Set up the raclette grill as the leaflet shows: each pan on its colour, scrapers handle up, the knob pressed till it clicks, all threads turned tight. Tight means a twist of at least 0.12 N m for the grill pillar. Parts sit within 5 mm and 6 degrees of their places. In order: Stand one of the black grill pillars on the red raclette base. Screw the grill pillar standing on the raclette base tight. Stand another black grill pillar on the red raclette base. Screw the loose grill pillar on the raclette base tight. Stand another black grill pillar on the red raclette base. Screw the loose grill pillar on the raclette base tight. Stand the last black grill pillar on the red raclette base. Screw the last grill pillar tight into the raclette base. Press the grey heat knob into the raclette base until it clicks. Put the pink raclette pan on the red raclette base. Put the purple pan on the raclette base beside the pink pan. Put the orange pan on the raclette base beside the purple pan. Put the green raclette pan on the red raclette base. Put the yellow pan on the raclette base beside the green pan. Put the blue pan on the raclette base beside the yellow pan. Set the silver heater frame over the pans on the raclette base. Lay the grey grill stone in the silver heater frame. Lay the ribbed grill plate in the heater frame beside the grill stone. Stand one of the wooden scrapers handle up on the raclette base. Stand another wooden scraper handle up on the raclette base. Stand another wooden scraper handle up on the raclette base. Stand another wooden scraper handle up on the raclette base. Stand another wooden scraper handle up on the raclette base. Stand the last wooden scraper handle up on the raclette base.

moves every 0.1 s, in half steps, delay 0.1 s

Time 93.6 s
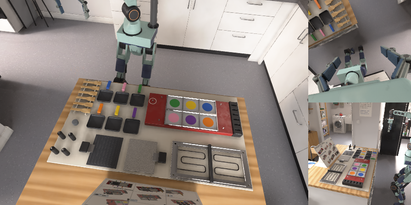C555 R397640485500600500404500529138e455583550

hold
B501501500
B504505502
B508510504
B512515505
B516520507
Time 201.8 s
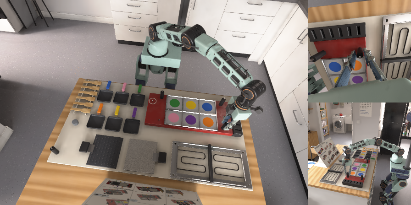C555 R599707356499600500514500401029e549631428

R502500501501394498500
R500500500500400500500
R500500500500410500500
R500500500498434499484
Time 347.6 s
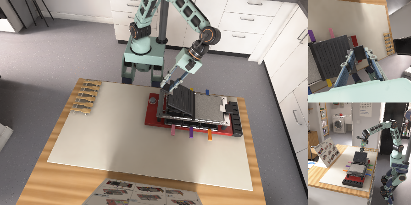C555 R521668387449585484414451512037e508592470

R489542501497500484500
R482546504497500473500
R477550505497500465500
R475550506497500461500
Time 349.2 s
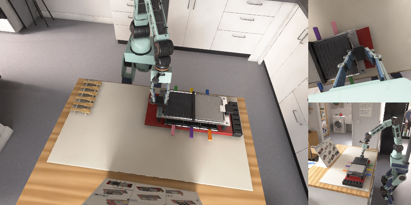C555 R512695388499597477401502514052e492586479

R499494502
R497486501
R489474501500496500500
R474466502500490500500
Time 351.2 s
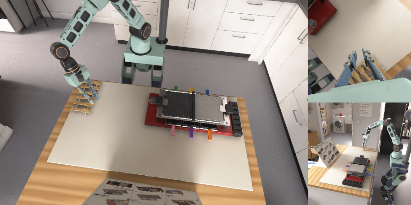C555 R423699389533592480445502417023e452599464

R390544500497460497500
R396546502497462497500
R413542500497470497500
R432536500496478499500
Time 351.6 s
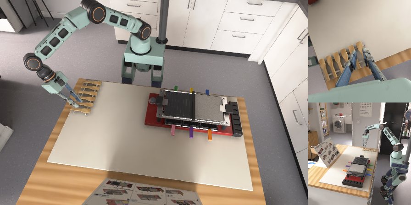C555 R398708389541591490473502404023e431620455

R460524499497486501500
R481514500499494502500
R494504498500498500500
hold
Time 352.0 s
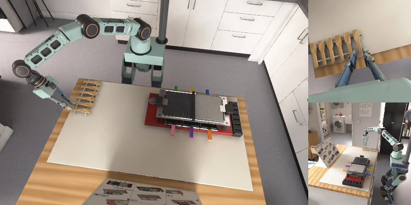C555 R388714389543590494485501401023e423635451

hold
hold
R500500500
hold
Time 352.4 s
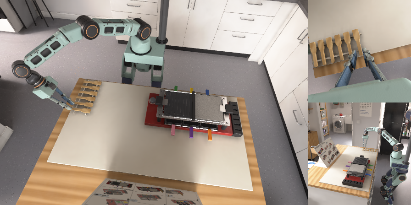C555 R388714389543590494485501401023e422636451

hold
R501506498499500502500
R501514498499498504500
R501522498
R501526498
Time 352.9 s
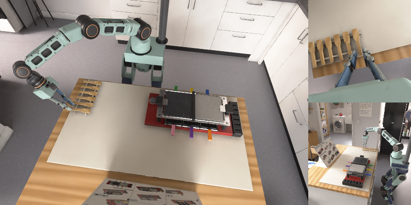C555 R388715389542590494486500401023e423635451

R501522498
R500512500
R500506500
hold
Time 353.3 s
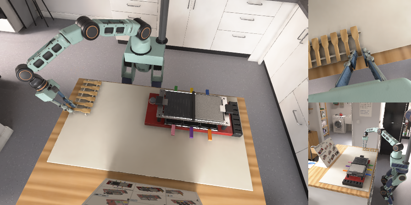C555 R388719389542591494486500401023e422637450

hold
R500500500500500500483
hold
hold
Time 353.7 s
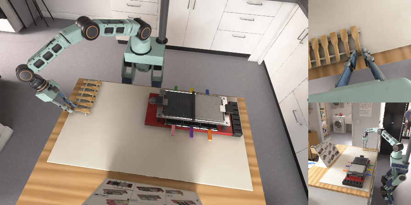C555 R388720389542591494486500401022e422637450

hold
hold
hold
hold
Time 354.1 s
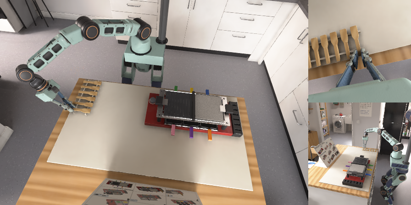C555 R388720389542591494486500401013e422637450

hold
R502492501499498502500
R506482500
R524466498501496504500
R544454494503492510500
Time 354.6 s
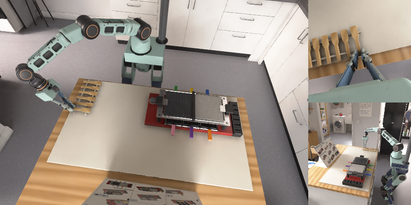C555 R389718389541591494487500401013e423635451

R571444491503486516500
R593436488502480518500
R606434488502478520500
R610434487501478522500
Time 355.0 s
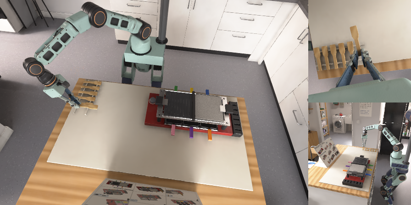C555 R403706387532595499497500400013e437617452

R613436486501478522500
R613436484499476521500
R615440485497476522500
R615442487497478522500
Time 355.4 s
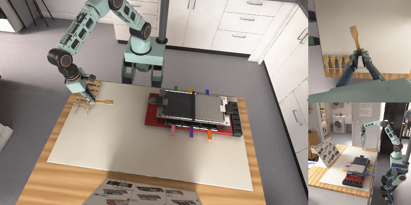C555 R428692384515599502514500401013e457601457

R615444485497478522500
R618446484495476521500
R618450484495476521500
R617450486493476521500
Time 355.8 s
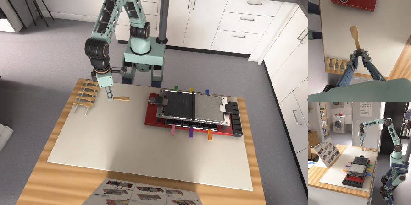C555 R451681381499600500529500404013e473592465

R620450484491476520500
R618452484491476520500
R620456482489476519500
R625460482487476519500
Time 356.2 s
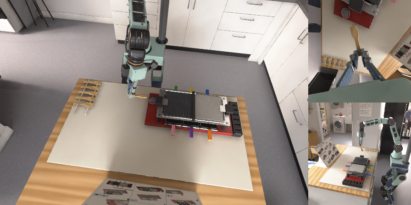C555 R480669377481598491548501412013e484589470

R624462484487476519500
R622464483485476518500
R625466482483474518500
R627468483483474518500
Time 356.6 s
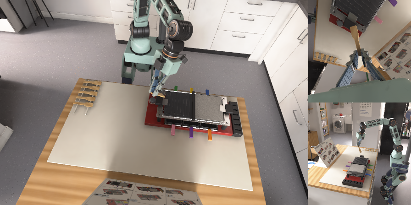C555 R507660373470593477563501423013e493589470

R627470483481474517500
R627474481480474516500
R625478482480474516500
R629480481480474514500
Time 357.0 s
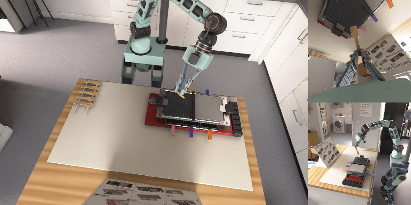C555 R535653369464584459577501436013e505593466

R630480479478474514500
R627482481476474513500
R629484481475474510500
R632488480475472510500
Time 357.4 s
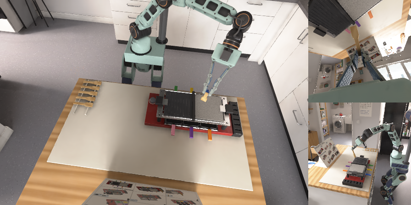C555 R560649365465574442586502450013e520601463

R630494479474472508500
R632496480474472508500
R627500481475474506500
R619510480475476504500
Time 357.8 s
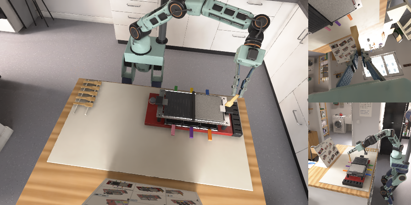C555 R593646361474557422595502470013e537612462

R600534482478478503500
R575564486482482502500
R541598491
R517624495496496501500
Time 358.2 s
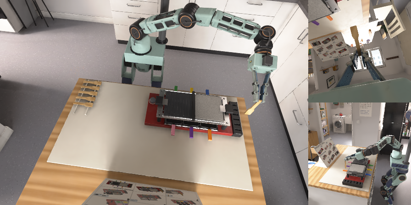C555 R615654358485543411599501484013e548625463

R504624495
R499608497
R496578499
R497550501
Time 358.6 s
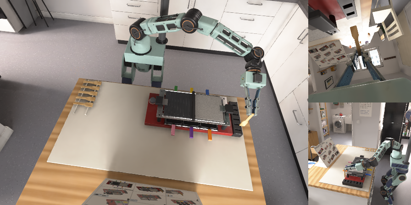C555 R618676357487541410599501486013e552631462

R497522501
hold
hold
hold
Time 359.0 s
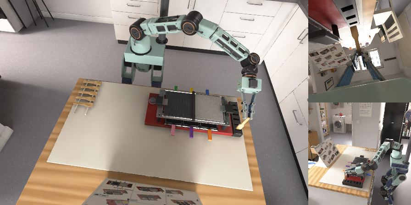C555 R617686357487542410599501486013e553632461

hold
R500506500501498498500
R503516499
R501526498
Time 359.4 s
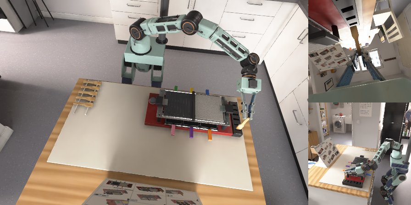C555 R617687357488542410599500487013e552632461

R501536498503500499500
R500536500
R500532500
R502522501
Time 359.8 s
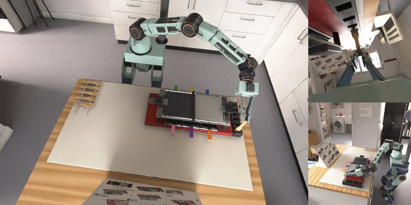C555 R617694357488543410599499487013e553635461

R500512500
R499504502
hold
hold
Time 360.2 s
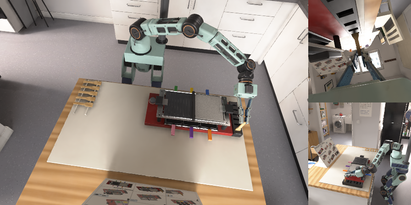C555 R617696357488543410599500487013e554636460

hold
R500502500500500500511
hold
hold
hold
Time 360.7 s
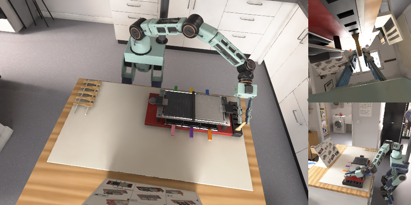C555 R617697357488543410599500487024e554636461

R500494500
R500486500
R498472499
R493456502502502501500
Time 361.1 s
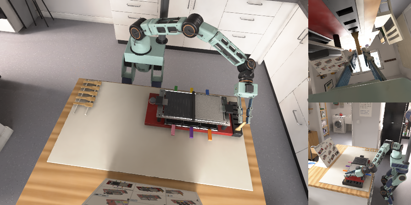C555 R617694357488543410599500487024e554635461

R475450504504506499500
R453450507510510497500
R424458512516514497500
R399468518523518495500
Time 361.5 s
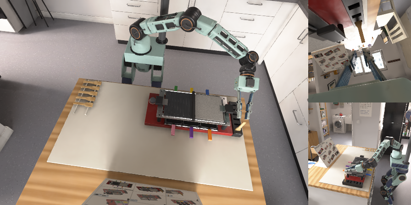C555 R610684358484548414598499481024e549628461

R385478521525522494500
R378480521525526494500
R376482523526528492500
R375486524527526490500
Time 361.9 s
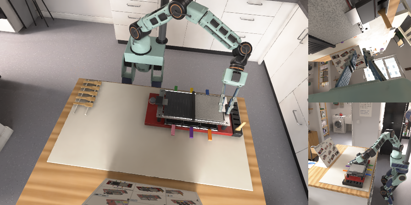C555 R585679363474563427594499466024e535612461

R375490524527526488500
R376492523527526488500
R376496523525526488500
R375498524524526487500
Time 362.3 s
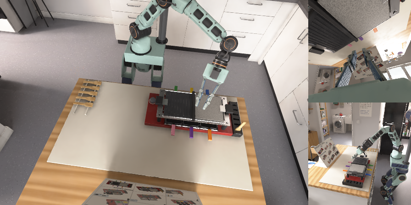C555 R557677368469578446586499449024e519600463

R375498524524526485500
R376500523524526485500
R374502522523526483500
R376506521521526482500
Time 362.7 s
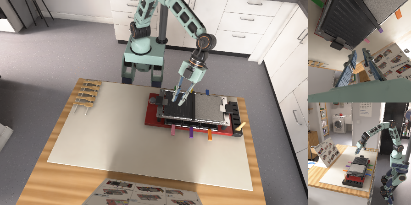C555 R533676373470588463576499435024e503593467

R376510521519526481500
R378512521519524481500
R378512523517524481500
R380514522518524479500
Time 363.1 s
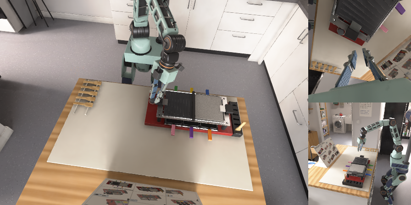C555 R503678378480597484561499420024e491589470

R378516521516526478500
R376520521514526477500
R380524522514524479500
R383526521512522479500
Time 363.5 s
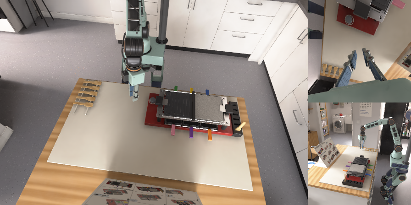C555 R476682383495600497544500410024e481589470

R383528521510524476500
R381530520509524475500
R381530520508522477500
R383532521506524477500
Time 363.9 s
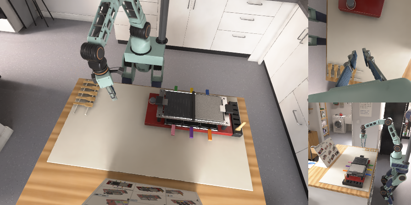C555 R450689388514599504527500404024e469593465

R383536521504524476500
R383538519504522476500
R386542518504522476500
R387544520502524475500
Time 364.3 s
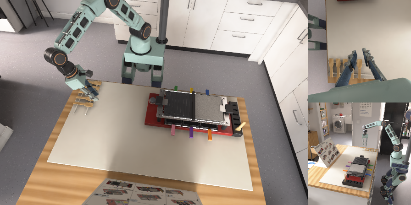C555 R424697393533594504510501401024e451602459

R385544521500524477500
R388544518500522477500
R404542515499518478500
R421538513498516482500
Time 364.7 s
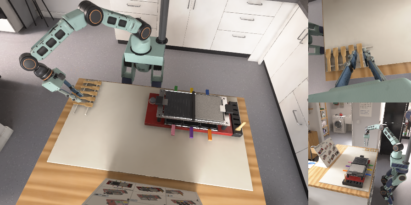C555 R399706397551586498493501400024e429621456

R448526509497512490500
R471518505499506496500
R487510500
R496504499500502500500
